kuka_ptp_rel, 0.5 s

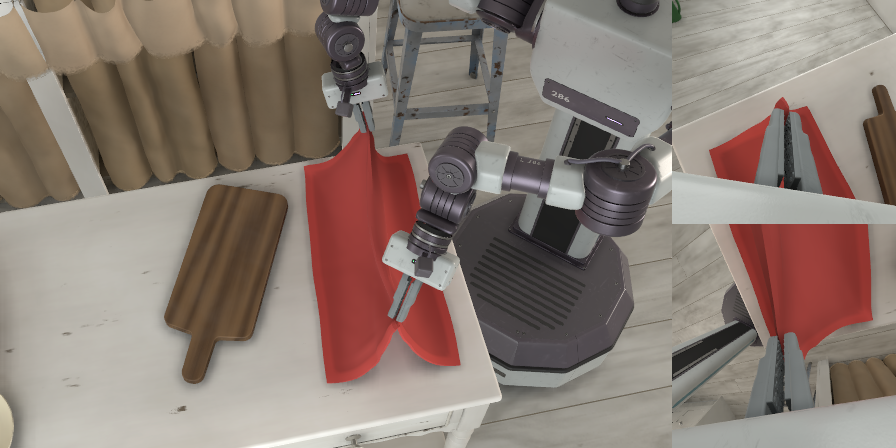R joints 142 79 -124 132 -83 28 -73, 336 -341 947, 0 28 -96, 61 -76 -23, 5. L joints 102 -10 -98 75 -82 -32 -1, 649 -91 954, 71 5 -70, 8 -100 1, 4. Torso joints 638. Camera 1166 153 2175, -43 -30 -85, -55 83 -1

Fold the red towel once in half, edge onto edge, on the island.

R: PTP_REL {A1 -0.30, A2 -19.77, A3 7.53, A4 6.69, A5 11.85, A6 15.38, A7 33.45}
R: GRIP(6.7)
L: PTP_REL {A1 13.49, A2 9.85, A3 -9.36, A4 18.80, A5 9.43, A6 6.24, A7 4.53}
L: GRIP(5.8)
